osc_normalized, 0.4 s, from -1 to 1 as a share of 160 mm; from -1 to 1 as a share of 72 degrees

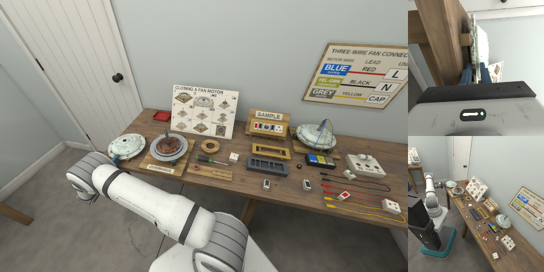R 736 169 11, 69 -72 -3, 4 0 100, 18. Base. Head -35 43. Camera -8 102 706, 60 -42 -68, -57 -82 0

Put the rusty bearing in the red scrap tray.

[-0.212, 0.022, 0.298, 0.160, 0.101, -0.080, 0.54, 0.000, 0.000, 0.000, 0.000, 0.000]
